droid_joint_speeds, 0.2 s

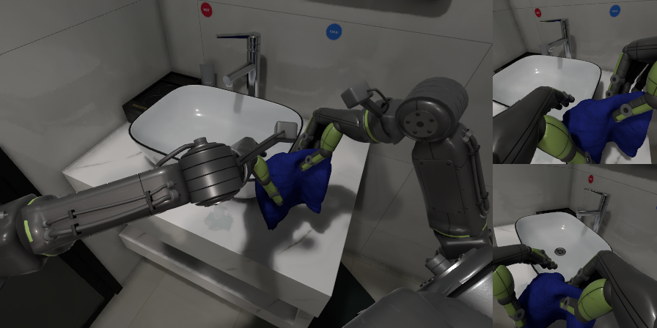R joints 2 43 34 139 64 -99 47, 364 -322 230, 16 44 -88, 96 -29 3, 9, tips 19 24 125, 21 48 125, 2 46 125, -12 47 122, -28 49 109. L joints 78 -4 -85 100 38 -69 103, 380 -256 195, -11 -52 -85, -96 27 -4, 96, tips 15 12 123, 21 -106 124, 4 -106 125, -13 -107 122, -28 -104 102. Torso joints 333. Camera 91 -43 591, 61 -34 -72, -49 -87 0

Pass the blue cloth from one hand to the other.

[0.00, 0.00, 0.00, 0.00, 0.00, 0.00, 0.00, 1.00, 0.000, 0.000, 0.000, 0.000, 0.000, 0.000, 0.000, 0.000, 0.000, 0.000, 0.000, 0.000, 0.000, 0.000, 0.000, 0.08, -0.06, -0.22, -0.09, -0.03, 0.16, 0.19, 0.00, 0.000, 0.000, 0.000, 0.000, 0.000, 0.000, 0.000, 0.000, 0.000, 0.000, 0.000, 0.000, 0.000, 0.000, 0.000, 0.001]
